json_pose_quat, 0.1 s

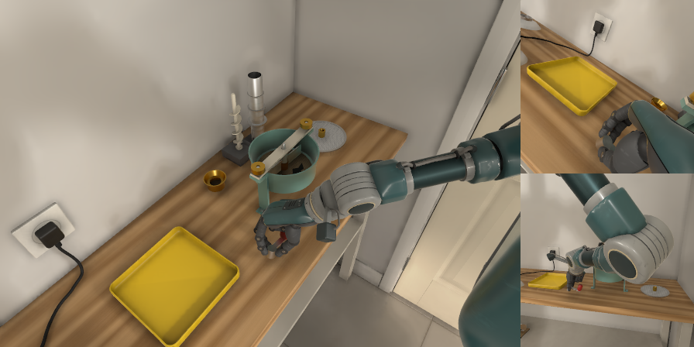R 395 -38 38, 1 27 -96, 92 38 11, 10, tips 13 36 123, 23 61 125, 5 60 124, -11 43 56, -22 42 51. Base. Camera 122 220 640, 53 -46 -71, -69 -73 -4
{"arm": {"position": [0.395, -0.038, 0.038], "rotation": [0.073, -0.545, -0.827, -0.117], "gripper": 0.010, "thumb": [0.013, 0.036, 0.123], "index": [0.023, 0.061, 0.125], "middle": [0.005, 0.060, 0.124], "ring": [-0.011, 0.043, 0.056], "little": [-0.022, 0.042, 0.051]}, "base": [0.000, 0.000, 0.000]}

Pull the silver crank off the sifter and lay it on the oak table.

{"arm": {"position": [0.394, -0.038, 0.025], "rotation": [0.066, -0.558, -0.819, -0.116], "gripper": 0.000, "thumb": [0.016, 0.067, 0.108], "index": [0.021, 0.045, 0.118], "middle": [0.005, 0.045, 0.116], "little": [-0.022, 0.042, 0.050]}}
